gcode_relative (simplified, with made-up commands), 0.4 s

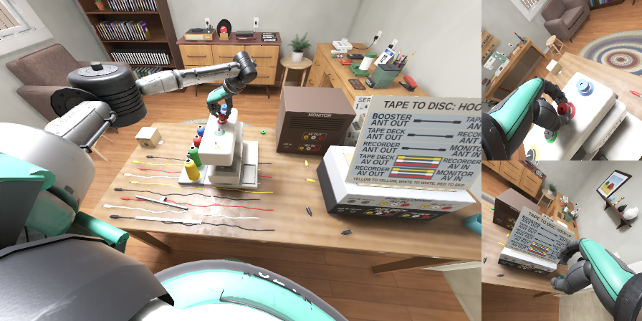R 315 -398 544, 14 0 -99, 99 0 14, 44, tips 16 17 125, 24 76 125, 6 76 125, -10 40 66, -21 39 59. L 585 291 264, -1 1 -100, -9 -100 -1, 22, tips 16 -27 124, 24 -62 125, 6 -66 125, -10 -40 64, -21 -39 57. Base. Head 20 48. Camera 94 27 644, 59 23 -77, 34 -94 -2

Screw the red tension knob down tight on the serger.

T1 G91 G1 X0.0 Y0.0 Z0.0 A0.0 B0.0 C0.0 S44.0
T2 G91 G1 X0.0 Y-1.4 Z-0.2 A0.3 B0.2 C-41.2 S6.1
T2 M100 (thumb) 0.4 -5.7 -1.6
T2 M100 (index) -0.5 3.8 -0.6
T2 M100 (middle) 0.1 2.9 -0.5
T2 M100 (ring) 0.1 0.0 -4.0
T2 M100 (little) 0.5 0.1 -2.5
